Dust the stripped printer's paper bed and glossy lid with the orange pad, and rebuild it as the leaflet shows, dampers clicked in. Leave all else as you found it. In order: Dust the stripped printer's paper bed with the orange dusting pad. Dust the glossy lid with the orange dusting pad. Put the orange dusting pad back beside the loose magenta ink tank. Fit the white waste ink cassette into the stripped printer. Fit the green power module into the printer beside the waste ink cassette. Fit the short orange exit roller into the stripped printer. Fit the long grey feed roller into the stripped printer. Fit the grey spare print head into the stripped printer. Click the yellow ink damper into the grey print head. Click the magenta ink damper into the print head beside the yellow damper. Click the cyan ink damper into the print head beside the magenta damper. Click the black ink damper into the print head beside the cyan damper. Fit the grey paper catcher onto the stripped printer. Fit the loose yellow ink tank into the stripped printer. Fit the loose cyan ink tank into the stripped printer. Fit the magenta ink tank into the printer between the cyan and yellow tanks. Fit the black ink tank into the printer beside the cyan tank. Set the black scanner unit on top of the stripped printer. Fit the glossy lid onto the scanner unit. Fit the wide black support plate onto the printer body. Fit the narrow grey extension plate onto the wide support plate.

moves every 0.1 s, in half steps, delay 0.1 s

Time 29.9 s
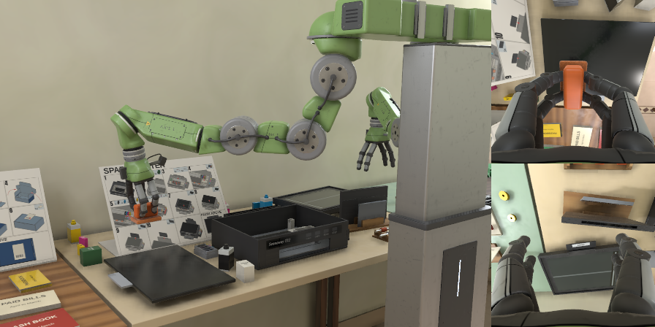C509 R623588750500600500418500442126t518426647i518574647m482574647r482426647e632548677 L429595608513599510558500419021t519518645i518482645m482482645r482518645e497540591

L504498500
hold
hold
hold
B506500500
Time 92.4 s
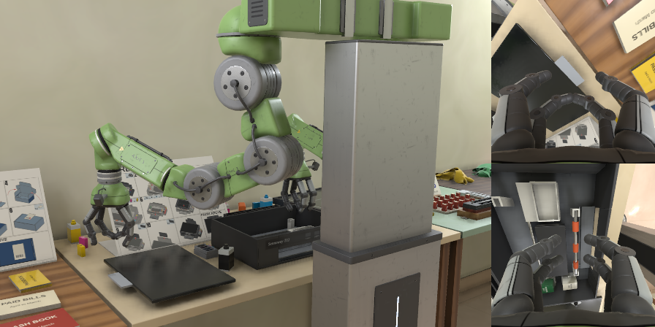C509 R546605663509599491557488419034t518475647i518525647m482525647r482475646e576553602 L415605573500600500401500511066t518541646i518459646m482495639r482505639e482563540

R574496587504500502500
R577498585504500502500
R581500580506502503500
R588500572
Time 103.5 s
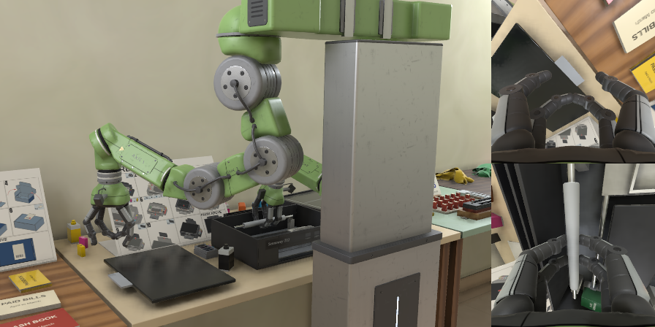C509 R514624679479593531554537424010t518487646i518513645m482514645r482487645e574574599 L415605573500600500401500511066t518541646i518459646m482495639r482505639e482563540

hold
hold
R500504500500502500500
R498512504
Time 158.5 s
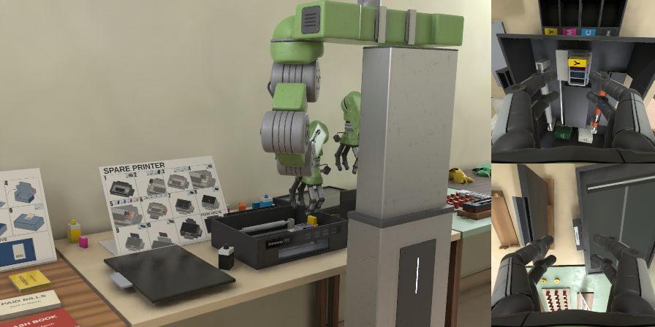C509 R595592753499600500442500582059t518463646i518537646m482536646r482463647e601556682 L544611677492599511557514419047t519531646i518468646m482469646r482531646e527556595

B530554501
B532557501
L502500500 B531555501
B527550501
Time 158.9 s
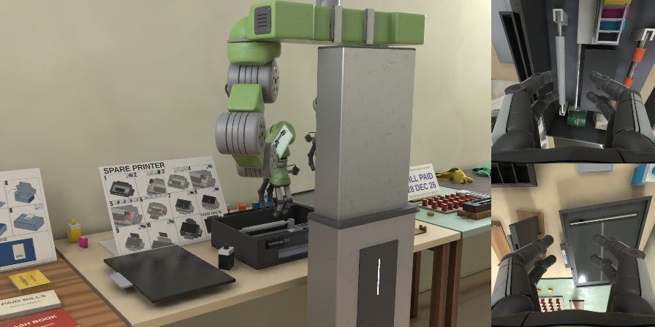C509 R566591750501600500442500581059t518463646i518537646m482536646r482463647e575557679 L516611674493599512557513419047t519531646i518468646m482469646r482531646e502556592

B523541500
B517530500
B510517500
hold
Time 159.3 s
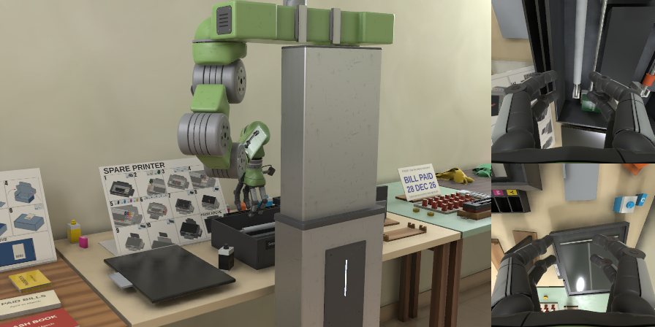C509 R550591748501600500442500581059t518463646i518537646m482536646r482463647e560557677 L500611672493599512557513419047t519531646i518468646m482469646r482531646e486556591

hold
hold
hold
hold
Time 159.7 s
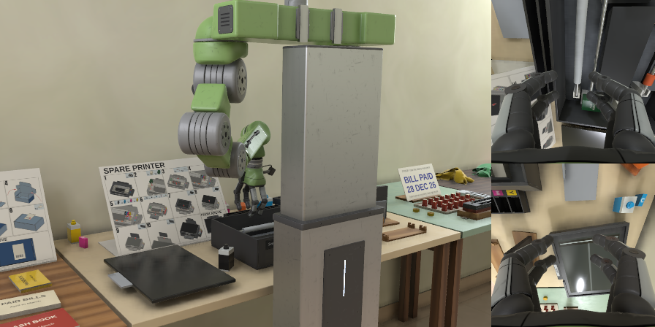C509 R553592749500600500442500582059t518463646i518537646m482536646r482463647e560557677 L502611672492599511557514419047t519531646i518468646m482469646r482531646e486556591

hold
hold
hold
hold
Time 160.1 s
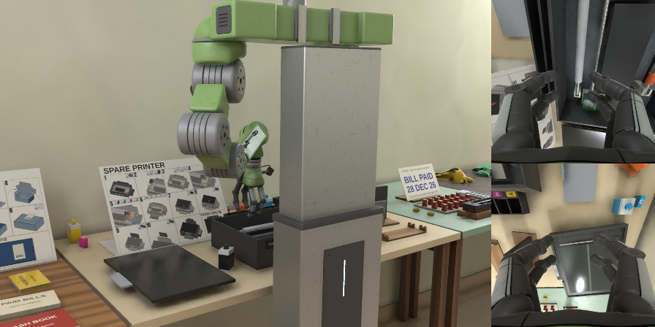C509 R551591749500600500442500581059t518463646i518537646m482536646r482463647e560557677 L501611672493599511557513419047t519531646i518468646m482469646r482531646e486556591

L490494495t500501500m500499500r500501500
R500498498 L474488494502498500500
L449476491
L425466487504496502500
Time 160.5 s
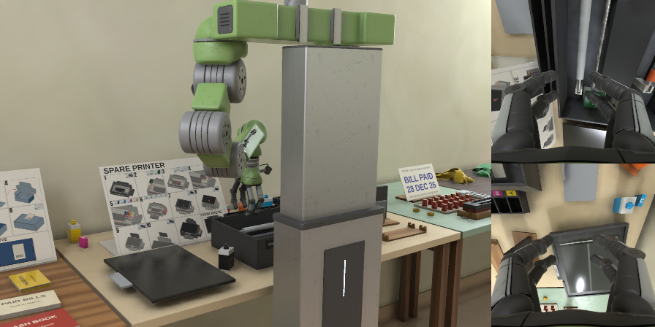C509 R552592749500600500442500582059t518463646i518537646m482536646r482463647e560557677 L496609672493599512558514420048t519532646i518468646m482468646r482532646e485556589

L409458484504494502500
L401454481504494502500
L399454481504494504500
L397454481504494504500
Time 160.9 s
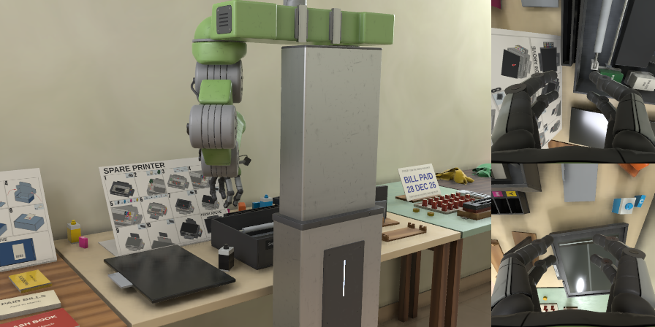C509 R552591749500600500442500581059t518463646i518537646m482536646r482463647e560556677 L477600669491598515561517422048t519532646i518468646m482468646r482532646e484554584

L397452483504494504500
L397452483504494504500
L397452483504494504500
L395454480504494502500
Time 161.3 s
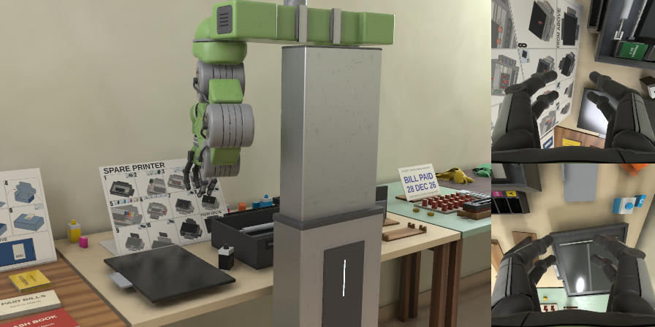C509 R552591749500600500442500581059t518463646i518537646m482536646r482463647e560557677 L456591666489598517563520425048t519532646i518468646m482468646r482532646e483554585

L395452480506494503500
L397452483506494505500
L397452483504494504500
L399454483504494504500
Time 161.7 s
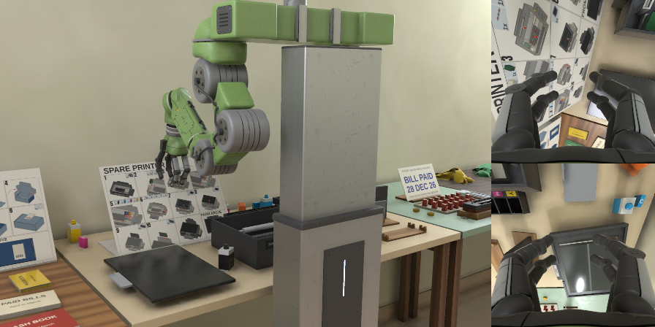C509 R552591749500600500442500581059t518463646i518537646m482536646r482463647e560557677 L434581662487597520566524429048t519532646i518468646m482468646r482532646e479554590

L397452481504494504500
L397452481504494502500
L397452483506494503500
L397454483506494505500
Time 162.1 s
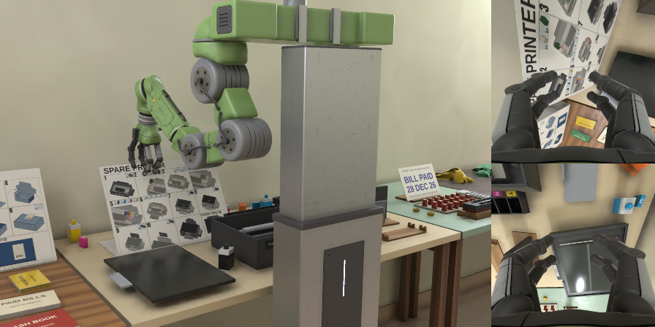C509 R552591749500600500442500581059t518463646i518537646m482536646r482463647e560557677 L416573660485596522568526432048t519532646i518468646m482468646r482532646e472551596

L397454481506494505500
L397458483
L395472486504496502500
L394494494504496500500
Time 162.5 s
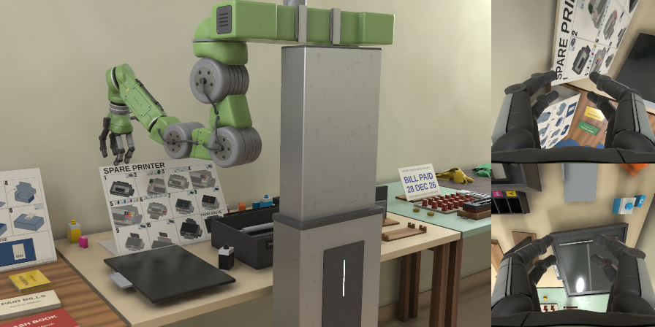C509 R552591749500600500442500581059t518463646i518537646m482536646r482463647e560557677 L392564656483596524570529435048t519532646i518468646m482468646r482532646e456543602

L401530503502496498500
L413560510500500498500
L430584516498502496500
L442594521498502496500
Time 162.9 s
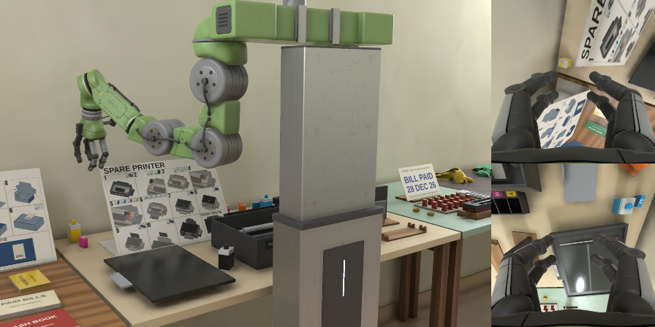C509 R551591749500600500442500581059t518463646i518537646m482536646r482463647e560557677 L375571657486596524571527436048t519532646i518468646m482468646r482532646e446543606

L452600524496502496500
L456602522496504496500
L460596520498502496500
L466586519498502496500
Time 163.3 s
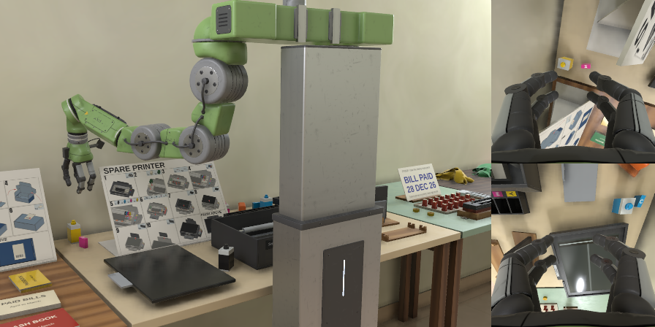C509 R551591749500600500442500581059t518463646i518537646m482536646r482463647e560557677 L363593662492597522571521433048t519532646i518468646m482468646r482532646e435547611

L481562514
L493542509500500500500
L500534502500500502500
L503534494500502502500
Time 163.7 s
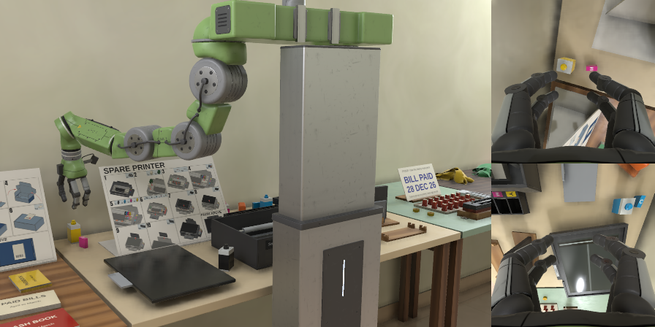C509 R551591749500600500442500581059t518463646i518537646m482536646r482463647e560556677 L360604664493597521571520433048t519532646i518468646m482468646r482532646e431549612

L503528490500504502500
L501520486
L504526480502500500500
L510538475504498500500
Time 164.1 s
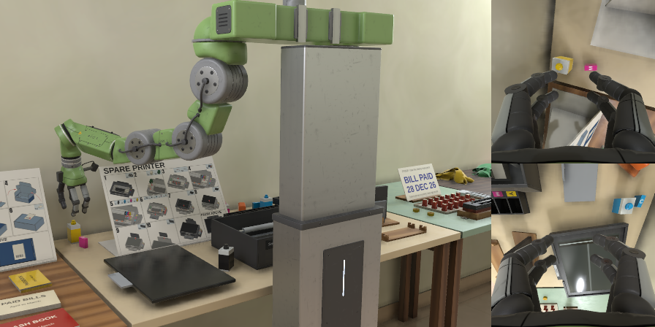C509 R551591749500600500442500582059t518463646i518537646m482536646r482463647e560556677 L360608662493597521570520431048t519532646i518468646m482468646r482532646e432551612

L518548474504492498500
L520548476504488496500
L518538484502490496500
L513524491502494496500
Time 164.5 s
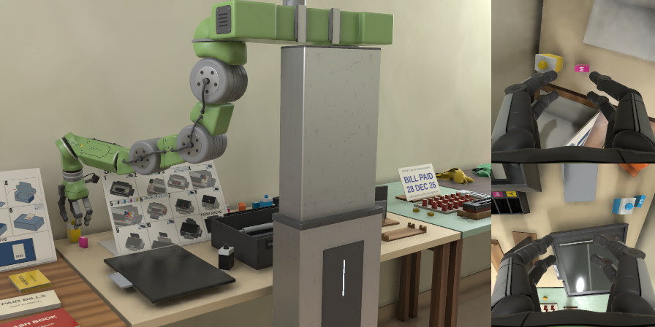C509 R551591749500600500442500581059t518463646i518537646m482536646r482463647e560556677 L363618657493597524574521436048t519532646i518468646m482468646r482532646e436557608

L509512495500496498500
L504506496
hold
L502498498502500500500
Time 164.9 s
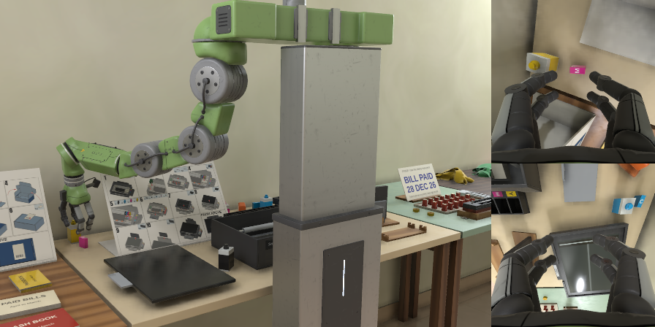C509 R551591749500600500442500581059t518463646i518537646m482536646r482463647e560556677 L364621657494597524576520438048t519532646i518468646m482468646r482532646e437558607

hold
hold
hold
L502512500
L500528500
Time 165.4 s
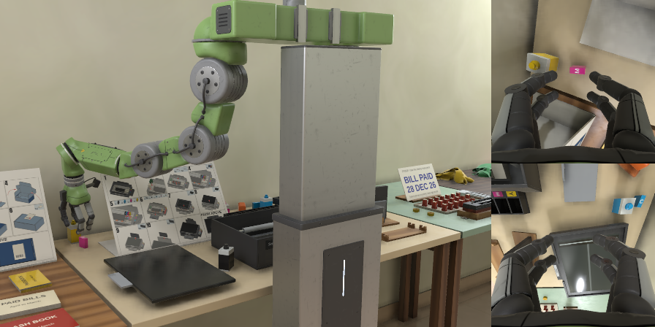C509 R551591749500600500442500581059t518463646i518537646m482536646r482463647e560556677 L364621657494597524576520438048t519532646i518468646m482468646r482532646e437559606

L500548500
L498556500
L500550498
L500534498
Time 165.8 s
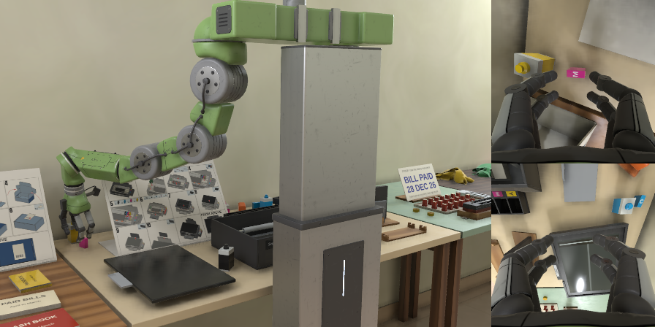C509 R551591749500600500442500581059t518463646i518537646m482536646r482463647e560556677 L364631657494597524576520438048t519532646i518468646m482468646r482532646e436561607

L502518498
L502508498500498500500
L502502500
hold
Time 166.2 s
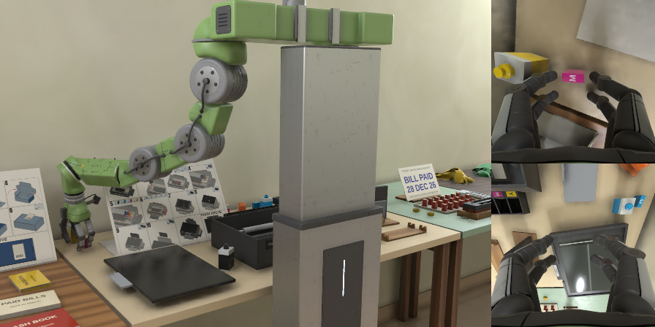C509 R551591749500600500442500581059t518463646i518537646m482536646r482463647e560556677 L364635657494597524576520439048t519532646i518468646m482468646r482532646e436561607

hold
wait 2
Lt500498500i500502500m500503500r500498500
Lt500492500i500508500m500508500r500492500
Lt500488500i500512500m500512500r500488500
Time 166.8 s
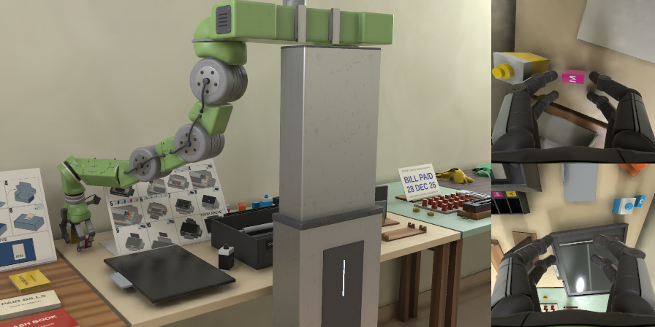C509 R551591749500600500442500581059t518463646i518537646m482536646r482463647e560556677 L364635657494597524577520439043t519529646i518470646m482471647r482530646e436561607

Lt500489500i500511500m500511500r500489500
Lt500495499i500508498m500508498r500492498
Lt500488495i500519493m500517493r500483493
Lt500480491i500530486m500526487r500474488
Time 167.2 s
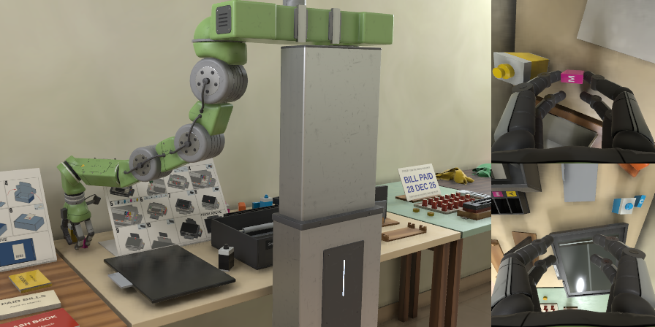C509 R551591749500600500442500581059t518463646i518537646m482536646r482463647e560556677 L364635657494597524576520439029t519522647i518477646m482482645r482518645e436561607

Lt500478490i500530486m500523488r500477489
L502496498t500476490i500532486m500516493r500484493
L502488498r500486494
L502478498
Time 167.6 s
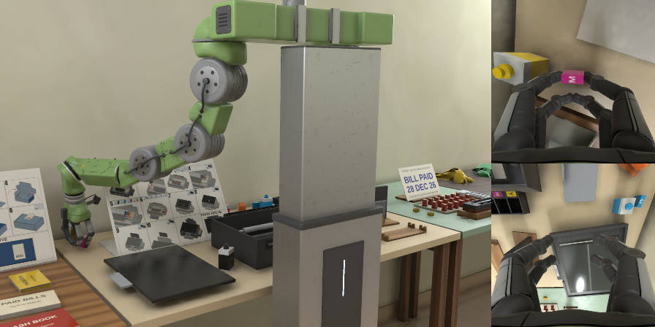C509 R551591749500600500442500581059t518463646i518537646m482536646r482463647e560556677 L364635657494597524576520439026t519521646i518479645m482495640r482505640e436561607

L502460498
L502446498500502500500
L500444498
L502454498
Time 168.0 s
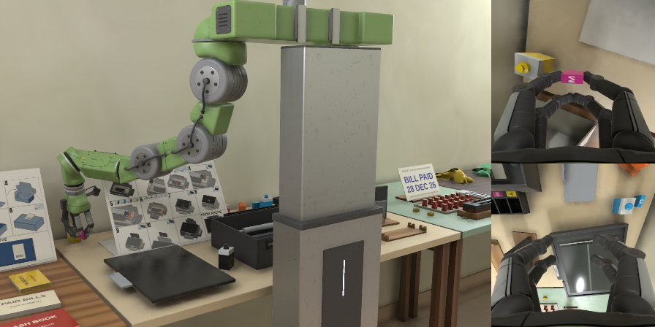C509 R551591749500600500442500581059t518463646i518537646m482536646r482463647e560556677 L364626657494597524576520438026t519520646i518478646m482495641r482506641e437560607

L502468498
L502478498t500478491i500531487m500513493r500486493
L500486498
hold
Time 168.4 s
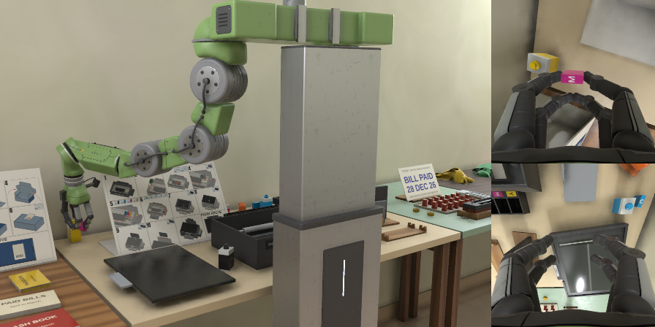C509 R551591749500600500442500581059t518463646i518537646m482536646r482463647e560556677 L364620657494597524576520438026t519520646i518478646m482495641r482506641e437558607

L500496498
hold
Lt500479491i500530487r500487493
hold
Lm500512494r500488494
hold
L502496500
L500488502498498500500
L495480508498494500500
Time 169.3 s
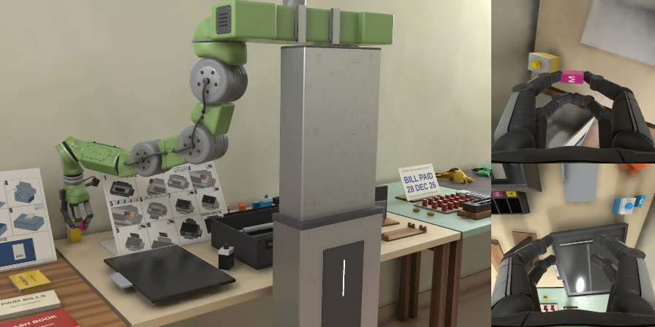C509 R551591749500600500442500581059t518463646i518537646m482536646r482463647e560556677 L364619657494597524576520438026t519520646i518478646m482495641r482506641e436557607

L487468515496488498500
L484462519496484496500
L484466517496486498500
L489476511498490498500
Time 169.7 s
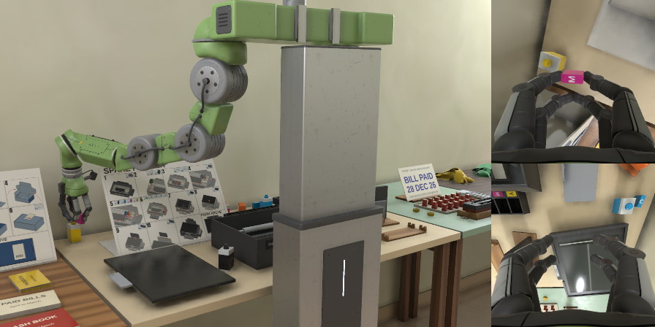C509 R551591749500600500442500581059t518463646i518537646m482536646r482463647e560556677 L361613660494598521582517445026t519520646i518478646m482495641r482506641e433552610

L493476509498490498500
L493464509498492500500
L499440508500496500500
L508420503504500500500
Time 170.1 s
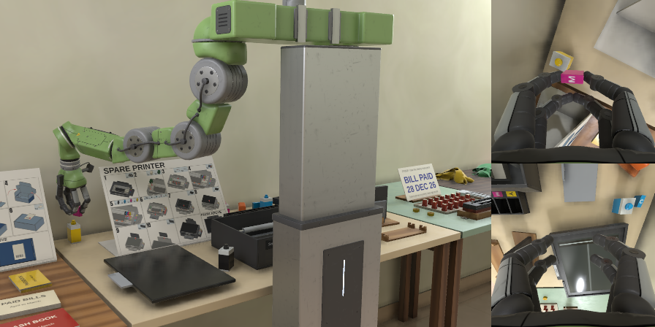C509 R551591749500600500442500581059t518463646i518537646m482536646r482463647e560556677 L359609662494598519585515449026t519520646i518478646m482495641r482506641e431548612

L519414494506506501500
L527424486506512501500
L523444486506514501500
L517464488504510500500
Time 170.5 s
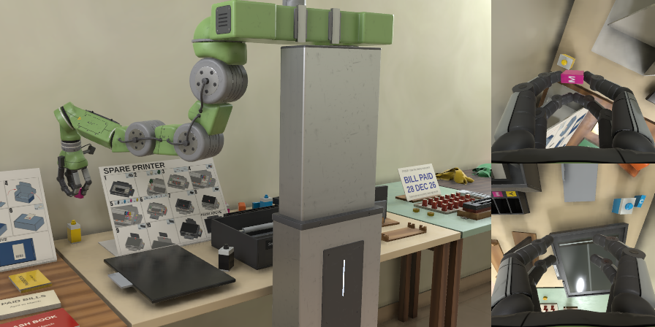C509 R551591749500600500442500581059t518463646i518537646m482536646r482463647e560556677 L363591661494597523582518446026t519520646i518478646m482495641r482506641e434544610

L513476491504508500500
L513474491504508500500
L519456486506512501500e507496489
L526436480506516503500
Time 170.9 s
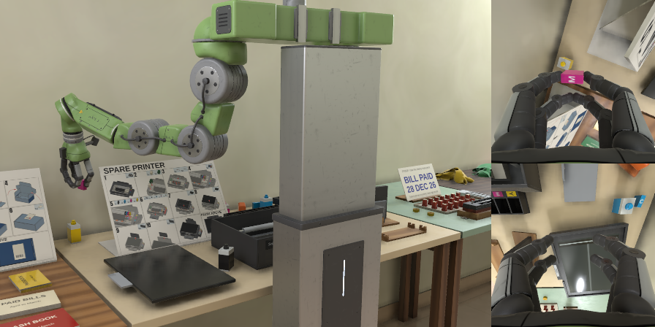C509 R551591749500600500442500581059t518463646i518537646m482536646r482463647e560556677 L365587660494596526579520442026t519520646i518478646m482495641r482506641e435543608

L524426480504516502500
L516428483502512502500
L501444490
L492466495496500500500
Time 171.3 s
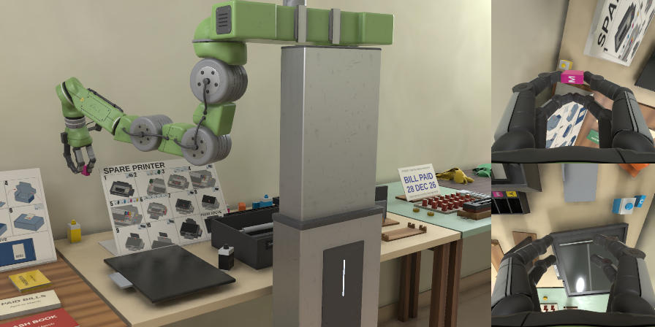C509 R552591749500600500442500582059t518463646i518537646m482536646r482463647e560557677 L369572656495595530572524435026t519520646i518478646m482495641r482506641e437538606

L486480501494494499500
L484482503492492499500
L484484503494494499500
L488484501496494500500
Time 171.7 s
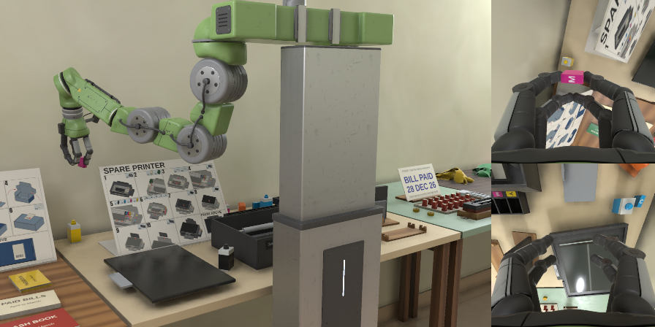C509 R551591749500600500442500581059t518463646i518537646m482536646r482463647e560557677 L366568657495596526574521436026t519520646i518478646m482495641r482506641e434534607

L494492499
L498494498
L500496498
hold
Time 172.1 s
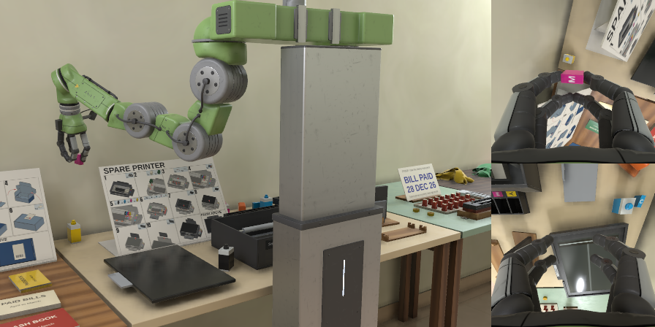C509 R551591749500600500442500581059t518463646i518537646m482536646r482463647e560557677 L364566657494597524576520438026t519520646i518478646m482495641r482506641e432532609

hold
hold
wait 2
R502490498e500490502 L502490498e498492504
R502476498e500478502 L502476498e498480504
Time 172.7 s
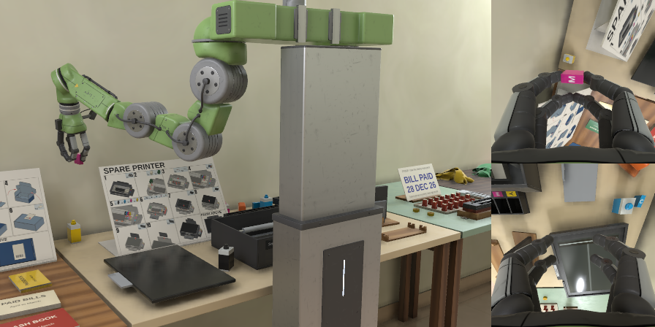C509 R551591749500600500442500581059t518463646i518537646m482536646r482463647e560556677 L364566657494597524576520438026t519520646i518478646m482495641r482506641e432532609

R500468498e500470502 L502468498e498470504
R500474498e498476502 L502474498e498474504
hold
hold
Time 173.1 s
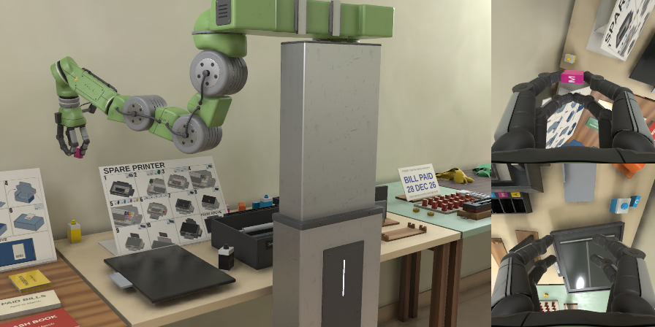C509 R551586749500600500442500582059t518463646i518537646m482536646r482463647e560551677 L364561657494597524576520438026t519520646i518478646m482495641r482506641e432526609

hold
hold
R502498498
B500499500
B500492500
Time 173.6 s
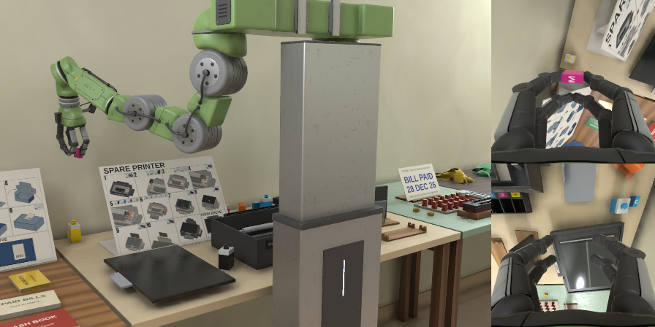C509 R551586749500600500442500581059t518463646i518537646m482536646r482463647e560551677 L364561657494597524576520438026t519520646i518478646m482495641r482506641e432527609

B500480500
B500467500
L513492507498500502500 B500456500
L515492507 B500447499
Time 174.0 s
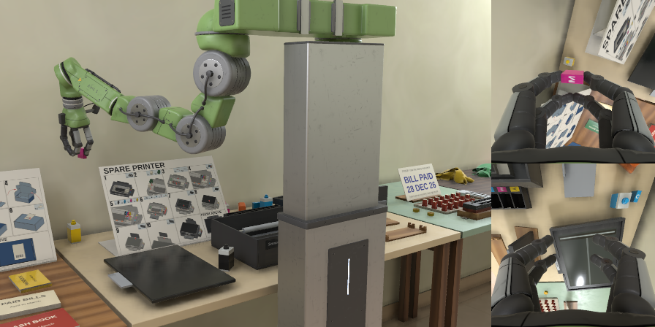C509 R558586753501600500442500581059t518463646i518537646m482536646r482463647e570551684 L370561661495597525576520438026t519520646i518478646m482495641r482506641e442527616

B500441499
B500438499
B500438500
B500441500
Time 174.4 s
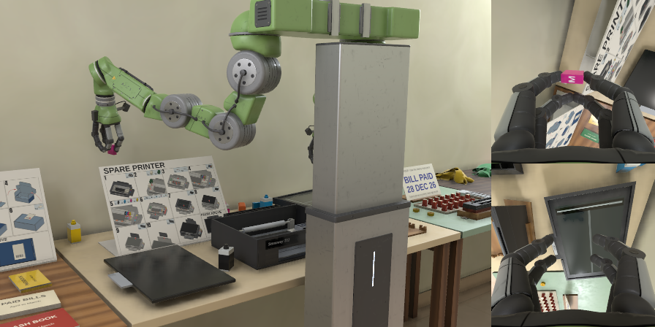C509 R579586768500600500442500582059t518463646i518537646m482536646r482463647e590551698 L392560677494597524575520437026t519520646i518478646m482495641r482506641e462527630

B500446500
B500455500
B500465500
B500477500
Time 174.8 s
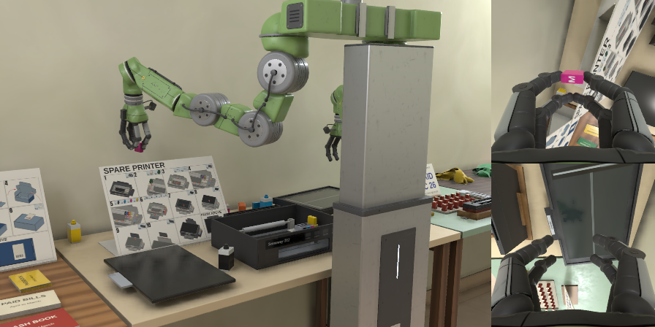C509 R597587781500600500442500582059t518463646i518537646m482536646r482463647e606551709 L409560689494597523575520438026t519520646i518478646m482495641r482506641e478527641

B500489499
hold
hold
hold
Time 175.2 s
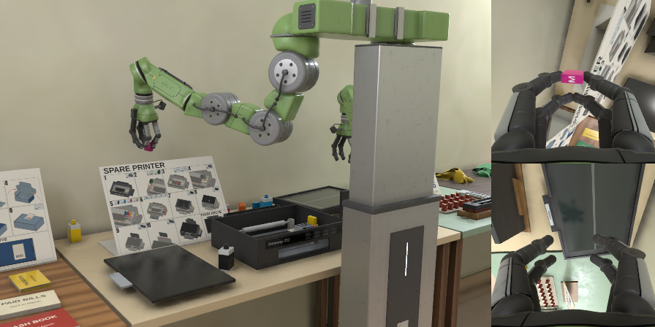C509 R600586783500600500442500582059t518463646i518537646m482536646r482463647e608551711 L412561692494597524575520437026t519520646i518478646m482495641r482506641e480527643

hold
hold
L518492504
L528494503
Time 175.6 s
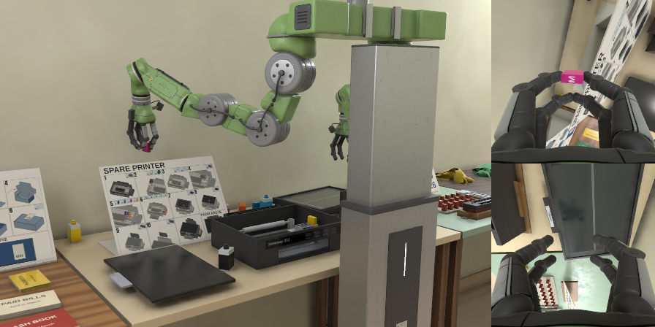C509 R599586782500600500442500582059t518463646i518537646m482536646r482463647e608551711 L411561691494597524575520437026t519520646i518478646m482495641r482506641e480527643

L550500503500504500500
L574508505
L596514509500506498500
Re500498502 L609518512500506498500e571538488
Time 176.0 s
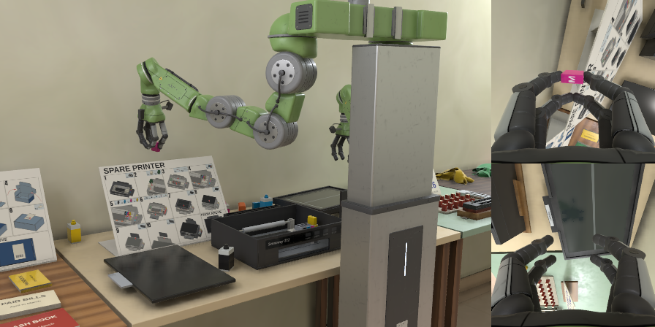C509 R599586783500600500442500582059t518463646i518537646m482536646r482463647e608551711 L421561692494597524574520436026t519520646i518478646m482495641r482506641e487529642

L613520512500508498500
L614522510498508498500t500478491i500530488
L614522508498508498500
L612526504498508498500
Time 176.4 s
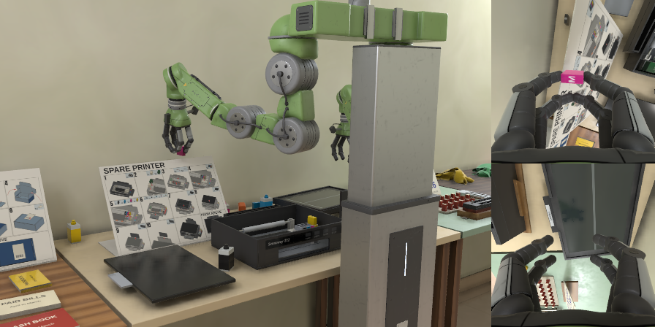C509 R600586783500600500442500582059t518463646i518537646m482536646r482463647e608551711 L446566695495597524571520432026t519520646i518478646m482495641r482506641e506538637

L612526502498510500500t500479491
L611526498498512500500i500529488
L605524496498512500500m500511494r500489494
L593522492498510500500t500480492
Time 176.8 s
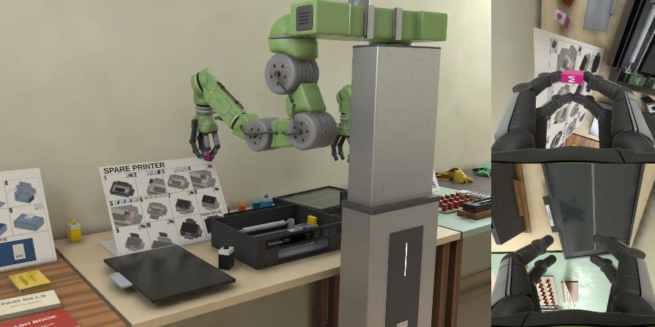C509 R600586783500600500442500582059t518463646i518537646m482536646r482463647e608551711 L468571695496597523566520427026t519520646i518478646m482495641r482506641e519547630

L571518492498508500500
L549514492
L535510495500504498500
L535510493500506500500
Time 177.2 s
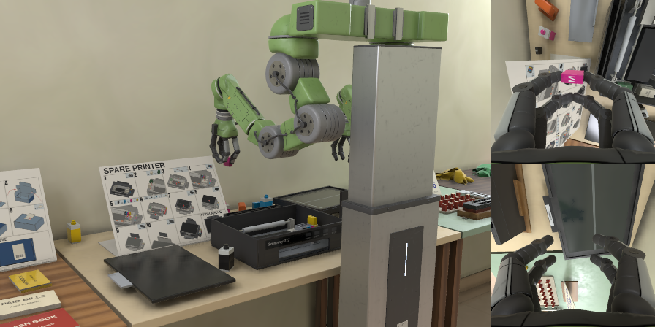C509 R600586783500600500442500582059t518463646i518537646m482536646r482463647e608551711 L481574694496597523562520425026t519520646i518478646m482495641r482506641e524549626

L555518489498508500500i501528489m500510495r500489495
L578528483498508500500
L594536481498508500500
L601542477498508500500
